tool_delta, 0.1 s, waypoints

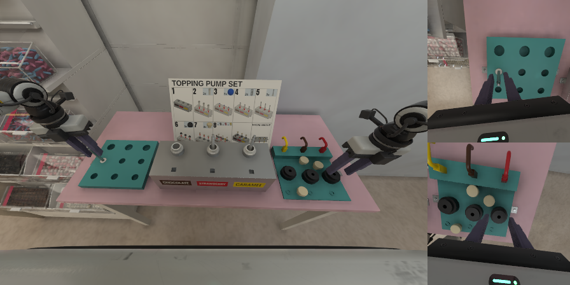R 457 471 238, 0 100 0, 100 0 -3, 56. L -461 456 307, 0 100 0, 99 0 14, 28. Base. Head 0 52. Camera 515, 0 79 61, 100 0 0

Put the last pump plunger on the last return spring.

R500500500500500500500 L500500500500500500472 B499500500 E504499
